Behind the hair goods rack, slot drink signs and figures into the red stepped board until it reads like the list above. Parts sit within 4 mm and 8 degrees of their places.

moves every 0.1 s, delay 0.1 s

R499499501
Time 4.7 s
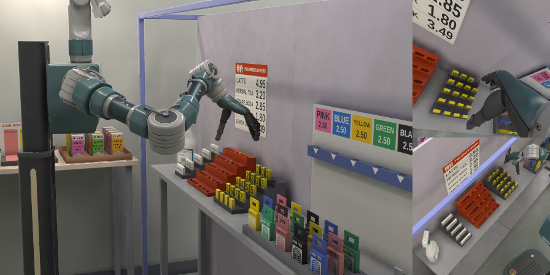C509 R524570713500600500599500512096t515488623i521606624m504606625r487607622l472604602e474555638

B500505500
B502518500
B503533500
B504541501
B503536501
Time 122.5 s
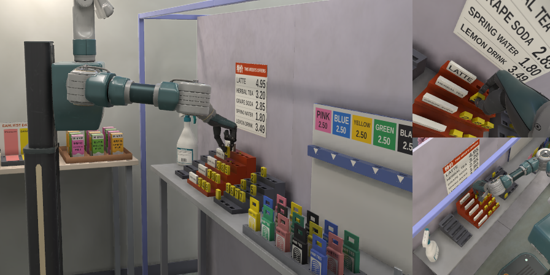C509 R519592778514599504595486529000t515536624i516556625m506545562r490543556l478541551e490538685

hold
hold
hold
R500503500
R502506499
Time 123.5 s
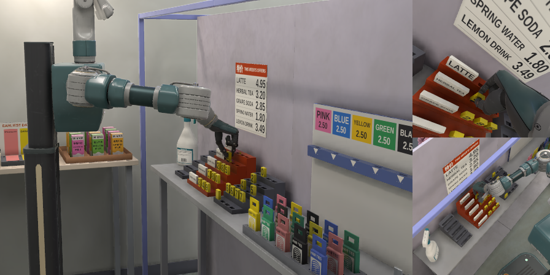C509 R520597777514599504595485529000t515536624i516556625m506545562r490543556l478541551e490541685

hold
hold
hold
Rt501505499i501496499
R499499500t499500500i500499500
Rt500499500i500501500
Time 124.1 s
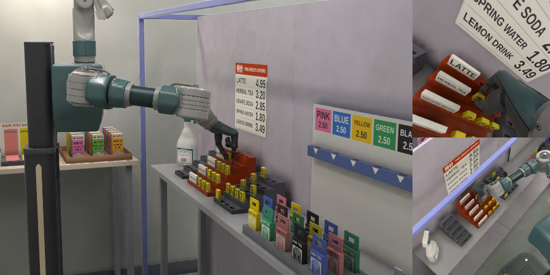C509 R520597778514599504595485529001t515535624i516557625m506545562r490543556l478541551e490542685

Rt500498500i500502500
R498499501500500499500t501498500i500502500
Rt500497500i499503500
R498500501501500498500i499504500m500500502r500499501l500499501
R498499501501500498500t500498500i499504500r500499502
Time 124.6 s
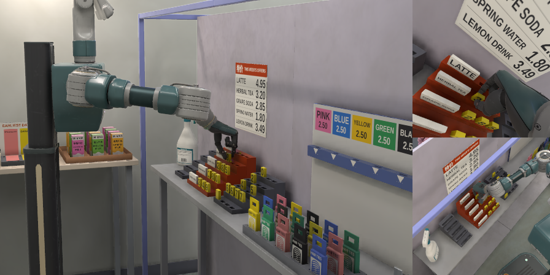C509 R520597778515599504594484529005t515532624i516559625m506545562r490543556l478541551e490542685

R498496500t500498500i499504500m500499507r500498506l501498505
R499491500m500498508r500499504l501499504
R501484496m500499507r500498507l501498504
R503478490m500501503l501500504e499484489
R508477475500500499500m500500502r500499504
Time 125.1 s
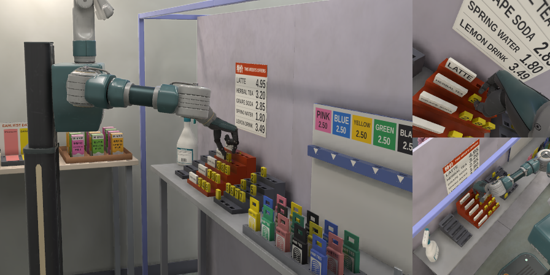C509 R521591776516599505594483529009t515530624i515564625m507544571r490540564l479539557e490538682

R513482462m500500502r500500502
R516490453500499499500l500500502
R517498451500498499500m500500502l500500501e480497453
R517503451500498499500e477498453
R517506451500498499500e475499456
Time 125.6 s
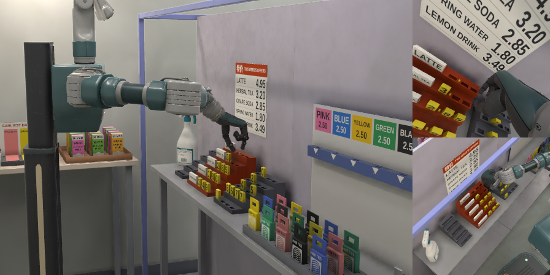C509 R529586753518598506593481531009t515530624i515564625m507543574r490540566l479539559e481535660

R516510451500498499500e474502460
R516511452501498499500e473504464
R515515456e476505471
R513517463
R507519477
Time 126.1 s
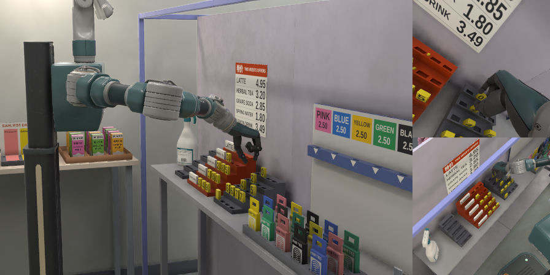C509 R537593731519598507592480533009t515530624i515564625m507543574r490540566l479539559e471536645

R503516489
R500510498
hold
R499499501
hold
R499501501t500502500i500498500
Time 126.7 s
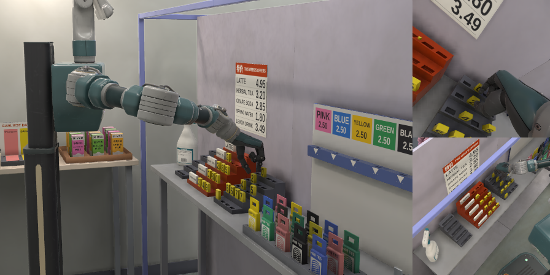C509 R538598726519598507592480533009t515530624i515564625m507543574r490540566l479539559e468539642

R499511501t500504500i500496500
R500521501t500504500
R499518501t500504500i500496500
Rt500504500i500496500
Ri500496500
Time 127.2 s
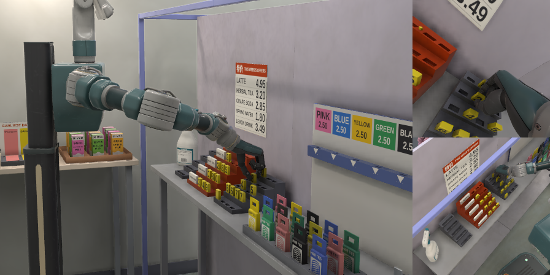C509 R539605726519598507592480533002t515535624i516559625m507544574r490540566l479539559e468542643

Rt500504500i500496500
Rt500501499i500498499
R499498500t501506498i501494498m500500498r500500499l500500499
R499491500t501509496i502491496m500500497r500500497l501500497
R499483501t501510497
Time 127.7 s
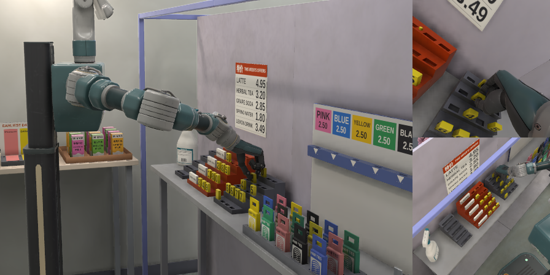C509 R539603726519598507592480533000t515536624i516557625m507544573r490540565l478539558e468542643

R498472506m500500497r500500497e502485500
R495466512m500500497r500500497l501501498e504482502
R491467525499501501500i501492498m500500497l501500498
R486475536499501502500m500500497r500500497l500500498
R483486546499502502500m500500497r500501497l500500498
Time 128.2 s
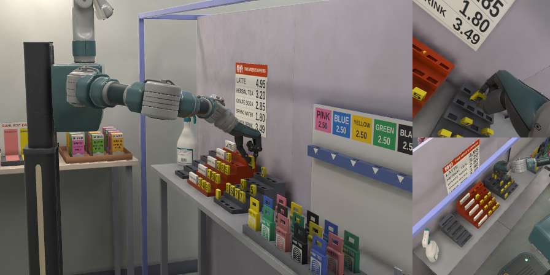C509 R535589735518598506593481532000t515537624i517557625m507544568r490540561l479540555e472535647

R481495549499502503500e526497535
R480502551499502503500m500500497r500501497l500501498e526500539
R481504549499502502500e524503543
R481506546499501501500e520505540
R483506540m500501498r500501499l500501499e516504537
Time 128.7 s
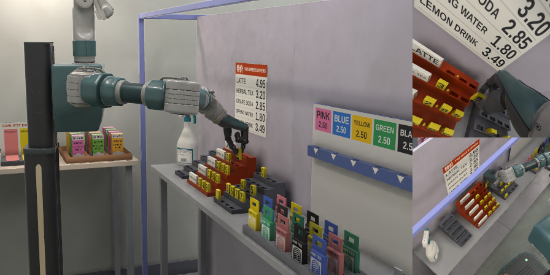C509 R526589759514599504594485530000t515536624i517557625m507544565r490541557l478541552e485535667

R488507529e510507526
R493507518e505507516
R496505508t502509498r500501499l500501499
R497503503500500500500
R499501501
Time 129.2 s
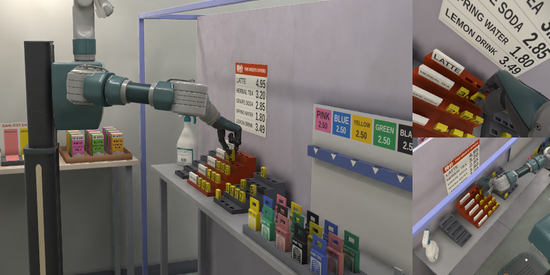C509 R522592768514599504594485530000t515536624i516557625m507545563r490542556l478542551e488538675

hold
hold
R500502500
R501505499
R502507498
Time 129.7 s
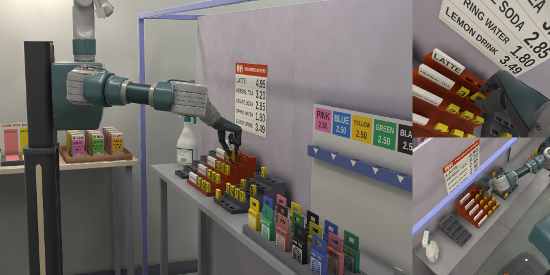C509 R523593768514599504594485530000t515537624i516557625m507545563r490542556l478542551e488538675

R502507499
R500508500
R498508501
R497505502
hold
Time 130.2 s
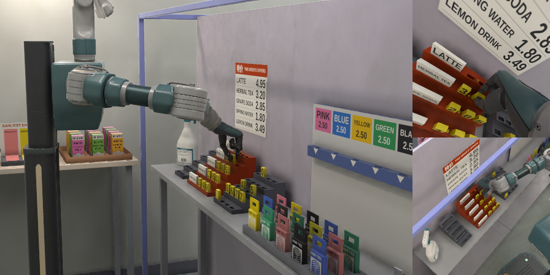C509 R523597767514599504594486530000t516537624i516557625m507545563r490542556l478542551e487540675

hold
hold
R499499500t500504499i500496499
Rt500499500i500499500
Ri500501500
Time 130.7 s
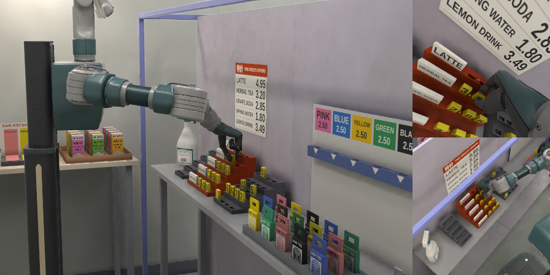C509 R523597767514599504594485530000t515536625i516558626m507545563r490542556l478542551e487540675

R499499501500500499500t500498500i500502500
Rt500498500i500503500
R499500501500500499500t501497500i500503500
R498500501501500498500t500495500i499505500m500498503r500500503l501498503
R498499501m500498504r500499504l500499503
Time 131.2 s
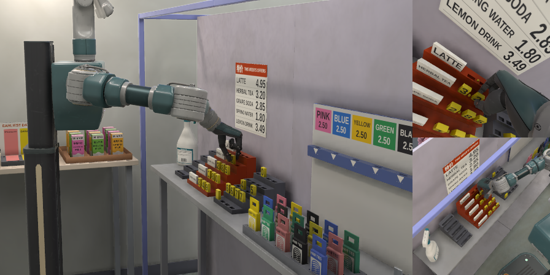C509 R523597768516599505594483530006t516532625i516561626m507545564r490542556l478542551e487541675

R498496500m500499508r500498507l500499504
R499491500l501498504
R501481498r500500504l501498504
R503473493m499500502r500500502l501499504e498484490
R509473480500500499500m499500502r500500502l500500502e493483478
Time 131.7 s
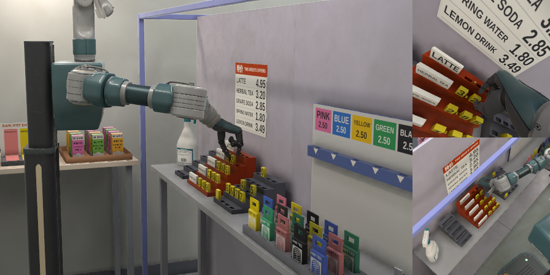C509 R524592767516599505594483529009t515529625i515564626m507543571r490541563l479539557e487539674

R515480467500499499500l500500502e487486467
R520492457500498499500m500500502r500500502e482492461
R523501454500498499500
R525508453501498499500
R526511455501498499500
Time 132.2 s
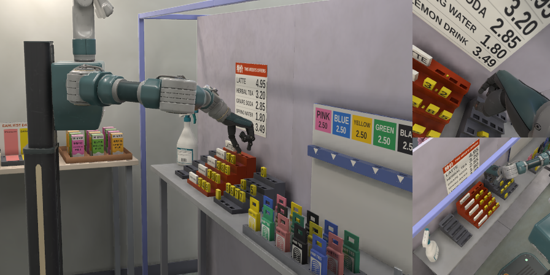C509 R533586747518598506593481532009t515529625i515564626m506543574r490540566l479539559e480534658

R526513459e483503477
R525513466e487501483
R519511477500500499500e492502490
R512510486
R506506494
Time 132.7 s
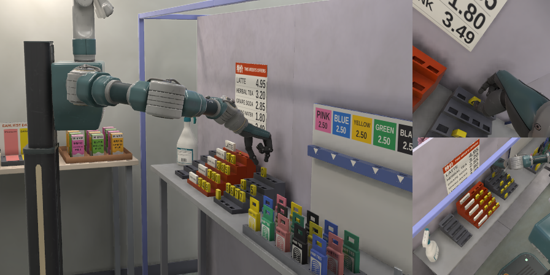C509 R546592730519598507592480533009t515529625i515564626m506543574r490541566l479539560e472535647

hold
hold
hold
hold
R499512502t500503500i500496500
R500522502t500506500i501494500
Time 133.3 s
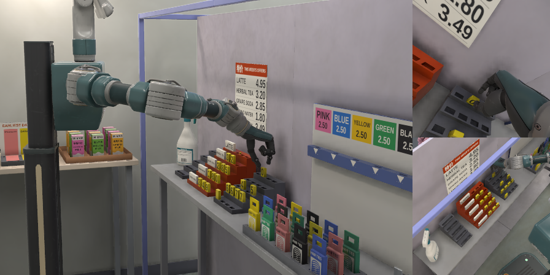C509 R547595729519598507592479533009t515530625i515564626m506543574r490541566l479539559e472537647

R500519501
Rt500505500i501494500
Rt500505500i500494500
Rt500505500i500494500
Rt500504498i500495498
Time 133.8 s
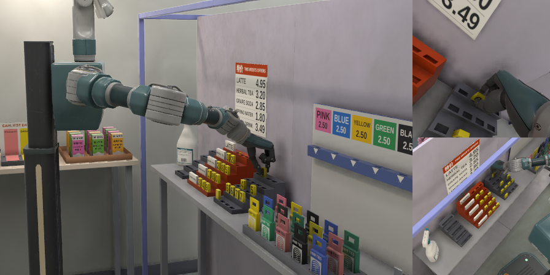C509 R547600729519598507592480533000t515535625i516557627m506543574r490541566l479539560e473539648

R499499501t501508497i502491496m500500498r500500497l500500498
R499492501t501511496i502490495m500500497l501500497
R498485502m500500497
R492481506t501512497i501490497m500500497r500500497l501501497
R485483513t501512496m500500497
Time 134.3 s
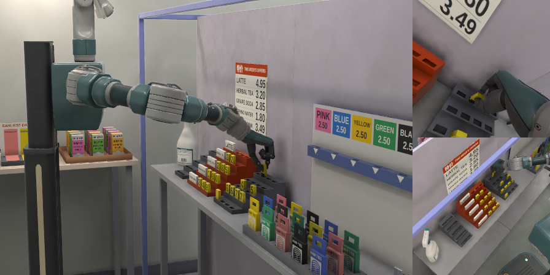C509 R546595730519598507592480533000t515536624i516556625m506543571r491540563l479539556e472537647

R476487524499501502500m500500497r499500497l500500498e507493508
R470491534499502503500i502489496m500500497r499500497l500500498e513493516
R470494543498502504500
R472496545498502504500t501511497m500500497r500501497l500501498
R475497544499502503500
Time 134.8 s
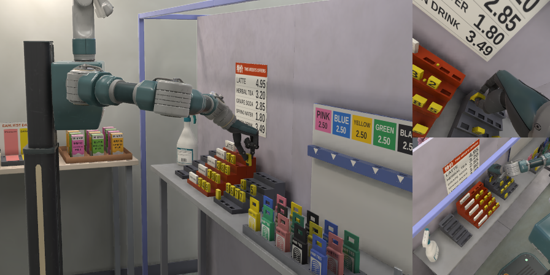C509 R534591745515599505594484531000t515536624i516556626m506543567r490540559l479540554e477535654

R478499538m500500497r500501498l500501498
R484502528500500501500e511503522
R490505518e507502515
R495504508t502511496m500501498r500501499l500501499e503501507
hold
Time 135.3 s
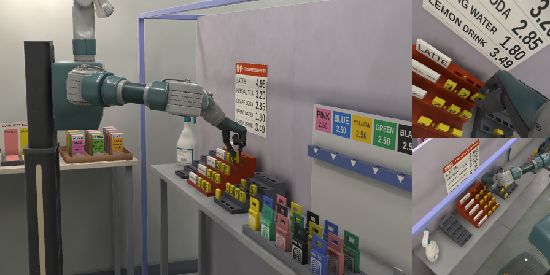C509 R526592759513599504595487530000t515536625i516556626m506544564r490541557l478541551e485537667

hold
R499500501
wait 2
R500502500
R502506500
R503508499
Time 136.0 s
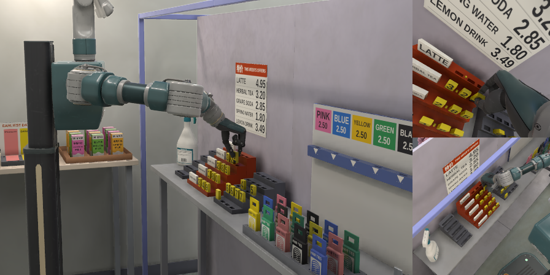C509 R526592759513599504594487530000t515536624i516556626m506545563r490542556l478542551e485537667

R502508500
R500508500
R498507501
R498504501
hold
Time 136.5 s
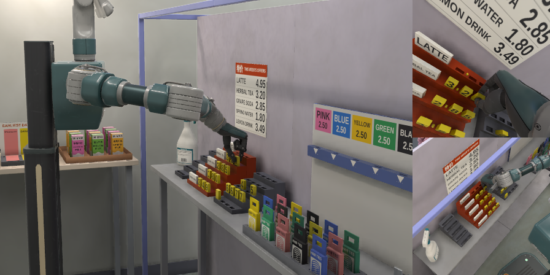C509 R527597759513599504594487530000t515536624i516556626m506545563r490542556l478542551e484540667

R499500501
hold
Rt501509498i501493498r500501500
Rt500503499i500498499
R499499501t500499500i500501500r500499500
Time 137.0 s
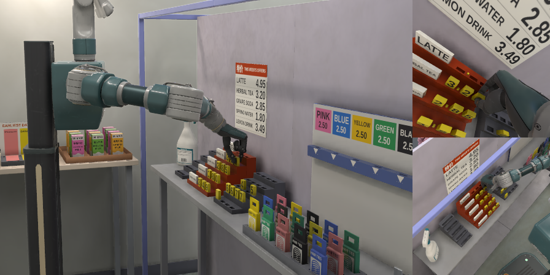C509 R527597759513599504594487530000t515536625i516556626m506545563r490543556l478542551e485540668

Ri500501500r500499500
R499499501500500499500t500498500i500502500
R499499500500500498500t501498500i500502500
R498500500501500498500t500494500i499506500m500500502r500500501l500499501
R498500500501500498500t500495500i499506500r500498503
